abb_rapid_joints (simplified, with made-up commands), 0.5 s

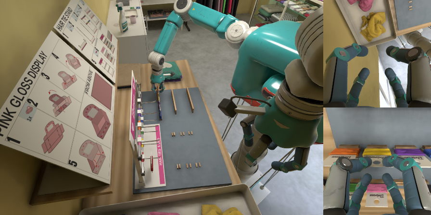R joints 45 99 -86 106 89 -46 2, 294 -555 118, 0 -1 -100, 96 27 -1, 28, tips 0 -20 123, 20 0 123, 0 21 123, -22 0 123. L joints 114 41 -75 62 -67 109 -40, 502 142 552, 0 0 -100, 0 -100 0, 42, tips 0 28 123, 28 0 123, 0 -28 123, -28 0 123. Torso joints 565. Base. Camera 750 185 861, -37 -58 -72, -82 57 -3
T_ROB_R: MoveAbsJ [45.3,99.3,-86.3,106.4,89.5,-46.5,2.2], v10, fine, tool0;
T_ROB_R: g_MoveTo 27.9;
T_ROB_R: Set_thumb [0.0,-20.3,123.0];
T_ROB_R: Set_index [20.3,0.0,123.5];
T_ROB_R: Set_middle [0.0,21.0,123.2];
T_ROB_R: Set_ring [-21.7,0.0,122.8];
T_ROB_L: MoveAbsJ [114.5,40.6,-75.3,61.8,-67.0,108.9,-40.2], v10, fine, tool0;
T_ROB_L: g_MoveTo 42.1;
T_ROB_L: Set_thumb [0.0,27.8,123.4];
T_ROB_L: Set_index [27.7,0.0,123.2];
T_ROB_L: Set_middle [0.0,-27.7,123.3];
T_ROB_L: Set_ring [-27.7,0.0,123.3];
Set_torso [564.6];
Set_base [0.0,0.0,0.0];

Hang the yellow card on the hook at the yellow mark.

T_ROB_R: MoveAbsJ [45.5,94.2,-91.4,102.0,87.4,-42.0,3.4], v80, fine, tool0;
T_ROB_R: g_MoveTo 17.3;
T_ROB_R: Set_thumb [0.0,-15.1,121.6];
T_ROB_R: Set_index [13.1,0.0,121.4];
T_ROB_R: Set_middle [0.0,13.6,121.1];
T_ROB_R: Set_ring [-15.4,0.0,121.5];
T_ROB_L: MoveAbsJ [114.4,40.7,-75.3,61.9,-67.0,108.8,-40.2], v10, fine, tool0;
T_ROB_L: g_MoveTo 42.0;
T_ROB_L: Set_index [28.5,0.0,123.3];
T_ROB_L: Set_middle [0.0,-28.5,123.3];
T_ROB_L: Set_ring [-28.5,0.0,123.3];
Set_base [-0.1,-0.1,0.0];
